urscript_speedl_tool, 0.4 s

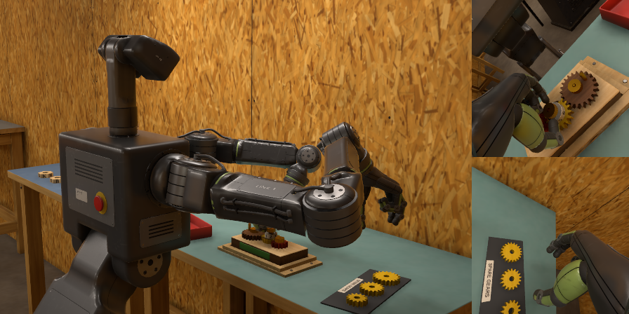R 316 412 1320, 3 100 1, 93 -4 38, 67, tips 15 6 124, 24 88 125, 6 88 125, -10 40 66, -21 39 59. L 96 525 1580, 0 100 -2, 90 0 44, 18, tips 17 -24 106, 17 -70 108, 6 -44 74, -10 -41 65, -22 -39 59. Base. Camera 1453, 0 20 98, 100 0 0

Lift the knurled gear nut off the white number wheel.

speedl(in_tool([0.000, 0.000, 0.000, 0.00, 0.00, 0.00]), a=5) # right
rq_move(79) # right
set_thumb([0.000, 0.000, 0.000]) # right
set_index([0.000, 0.000, 0.000]) # right
set_middle([0.000, 0.000, 0.000]) # right
set_ring([0.000, 0.000, 0.000]) # right
set_little([0.000, 0.000, 0.000]) # right
speedl(in_tool([0.001, 0.000, 0.000, 0.00, 0.00, 0.00]), a=5) # left
rq_move(226) # left
set_thumb([0.000, -0.005, -0.002]) # left
set_index([0.002, 0.012, -0.001]) # left
set_middle([0.000, 0.000, 0.000]) # left
set_ring([0.000, 0.000, 0.000]) # left
set_little([0.000, 0.000, 0.000]) # left
set_base([0.000, 0.000, 0.000])
